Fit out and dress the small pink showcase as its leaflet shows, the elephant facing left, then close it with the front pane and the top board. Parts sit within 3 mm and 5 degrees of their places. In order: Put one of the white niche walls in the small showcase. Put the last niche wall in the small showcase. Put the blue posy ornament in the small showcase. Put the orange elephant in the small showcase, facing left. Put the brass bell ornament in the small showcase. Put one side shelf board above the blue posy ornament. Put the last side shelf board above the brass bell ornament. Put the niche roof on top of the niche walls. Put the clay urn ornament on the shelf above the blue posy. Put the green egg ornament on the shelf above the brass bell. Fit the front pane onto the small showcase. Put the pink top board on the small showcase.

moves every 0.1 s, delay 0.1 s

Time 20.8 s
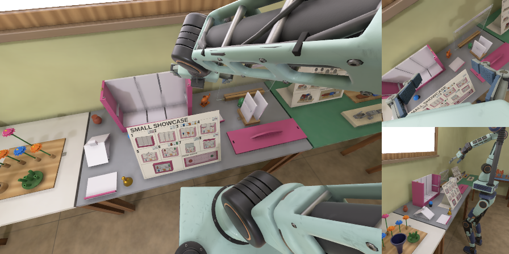C556 R508582358510573567598503482138e543498241

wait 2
R501500500500501500500
R502501501500502501500
R504501502500503502500
R506501502500504502500
R508501502501505503500
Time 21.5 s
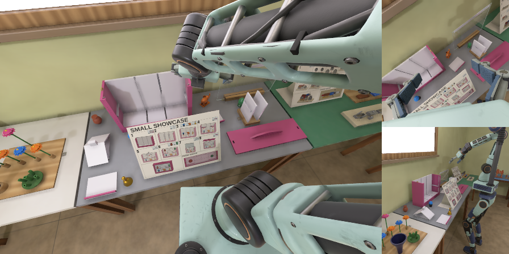C556 R509582358511573567598504479138e543498241

R509502503501507503500e501499503
R511503504500508504500e501499505
R512503505500509505500e499499505
R515503504501510505500e499499504
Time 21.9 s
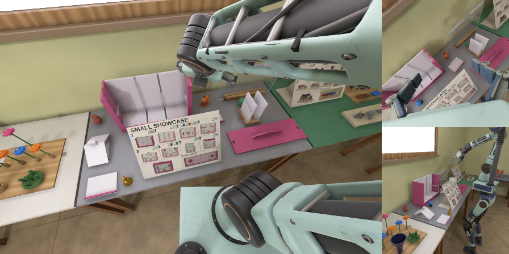C556 R513583359514574566595509470138e543498243

R516504504502512505500e499499504
R518504505502513506500e498499505
R519504505502514506500e498499505
R521504504502515506500e498499506
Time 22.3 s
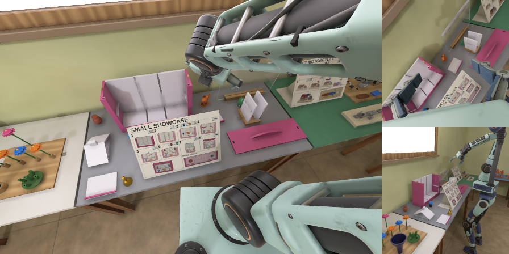C556 R521585362520574565585519452138e542497245

R523505504502516507500e498499506
R525505505503517507500e498498506
R526506504504518508500e498498507
R527506503504519508500e498498507
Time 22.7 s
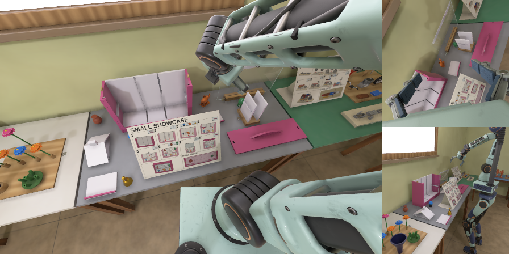C556 R530587363526574562571529435138e542497247

R529506502505520508500e497499507
R532506502506521508500e497499507
R533506500506522508500e497499508
R534505499507523508500e497499509
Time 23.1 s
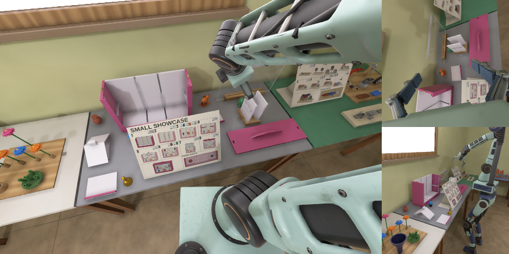C556 R543590365535573558544542421138e541496250

R535505499508523507500e497499509
R537506497508524507500e497499510
R538506495509525507500e497499510
R538504494511525507500e497499509
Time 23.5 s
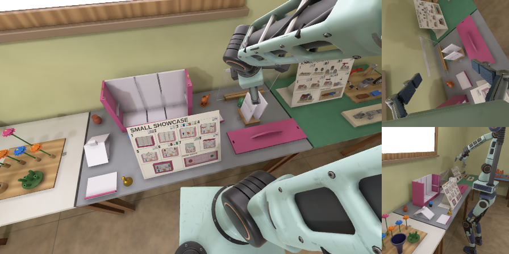C556 R558592364546572552508555417138e540496254

R539504492512526507500e497499509
R541504491512527506500e497500511
R544503489513527505500e497500511
R553502483515529505500
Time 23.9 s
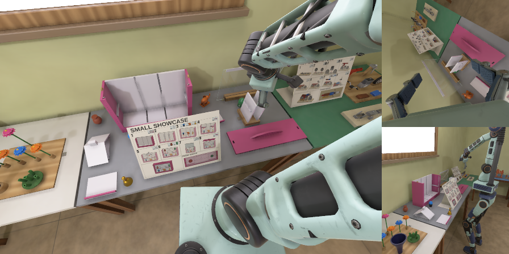C556 R576594361557570544471567432138e538495258

R559502478511526503500
R552501479501514500500
R539500483494502498500
R533499485491497498500e497500503
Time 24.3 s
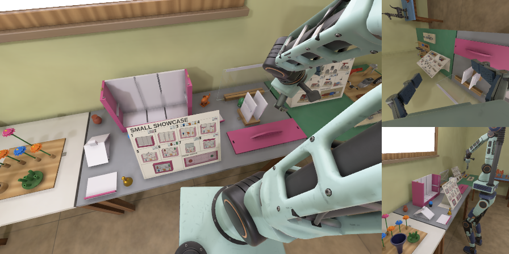C556 R599595353567567531448573456138e537495262

R533499485490496498500e496500504
R534499484490495498500e498500504
R533497483491494498500e499500502
R533497481491495498500
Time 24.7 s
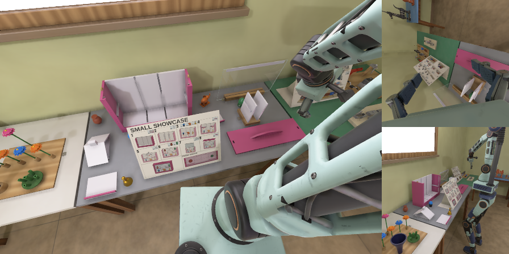C556 R614595346567570525452567443138e536495263

R532497482492495498500
R520498492495495500500
R491502516501496506500
R458506542508498512500
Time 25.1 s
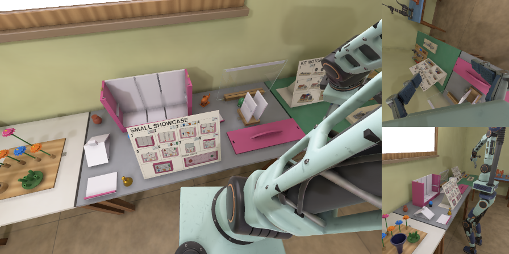C556 R626594340566572523458560432138e536495265

R433510555511499517500
R422511554510499519500
R414510550510498521500
R407507546509498523500
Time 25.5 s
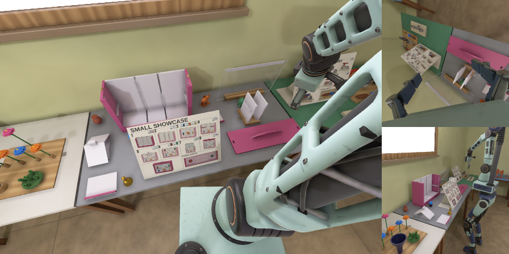C556 R597598363545582536444557439138e535495269

R400504541508497524500
R396502535507497525500e498500504
R392499527505496526500e500500504
R378495524504496530500e500501504
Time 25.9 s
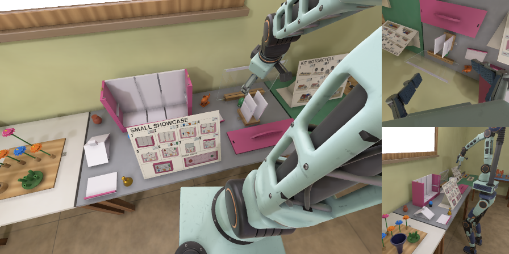C556 R562600377520587545432545443138e534496271

R362492522504498536500e501501507
R371492519503504539500e505501511
R419496516502514536500e512502514
R463501517501522533500e519504515
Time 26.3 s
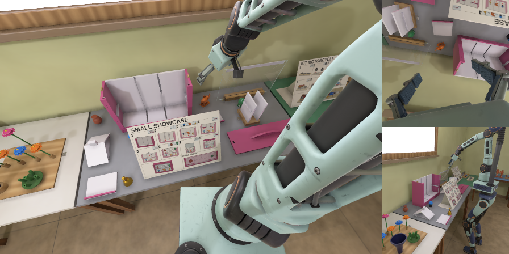C556 R517598385484586549418516446138e535496274

R488501518500525530500e524505514
R497499518499527529500e526505511
R504497517498528528500e528505508
R510494515497528527500e530506505
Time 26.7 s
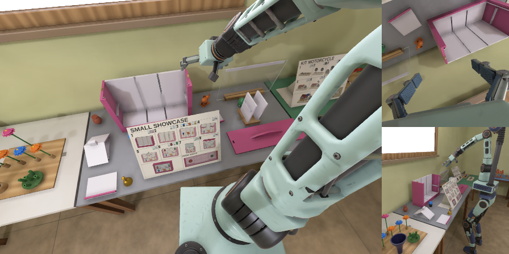C556 R506598392468574559405474480138e542498279

R515492513497527525500
R518491510497527524500
R521491507497527523500
R527490505496527523500
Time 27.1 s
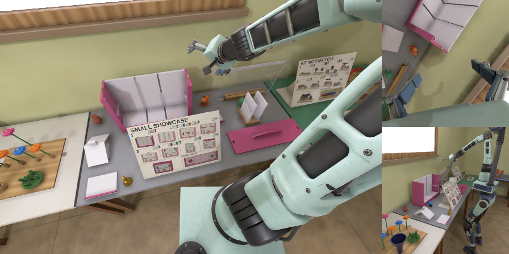C556 R512594398468565569423440521138e554500279

R538491505496529522500e527507489
R554493505495533522500e531509487
R572497502494536521500e533512485
R586503495493539521500e532513482
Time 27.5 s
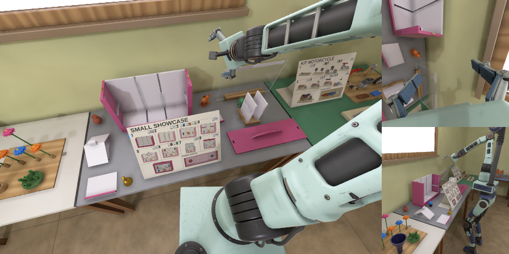C556 R529591400481561577464423552138e566503275

R588509486492539521500e530513481
R584513477491538520500e527513480
R577515470490536520500e524514478
R568513466491534522500e524516476
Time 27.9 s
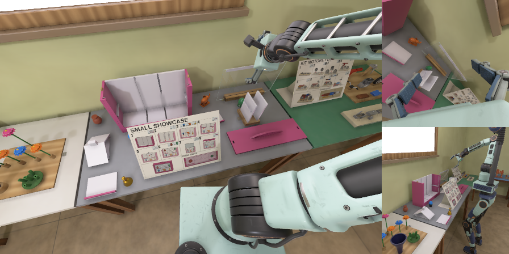C556 R566594395505568573525428565138e580509266

R556508467494530521500e523517475
R544502472496525518500e520518476
R536499477498521516500e518519478
R530497480499517515500e516518479
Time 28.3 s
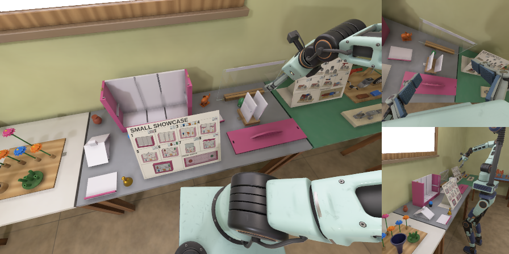C556 R592597381512578561572451548138e591517254

R527495481500515514500e514517480
R523494482500514513500e512517481
R521494482500513512500e511516482
R520495482500511511500e509516482
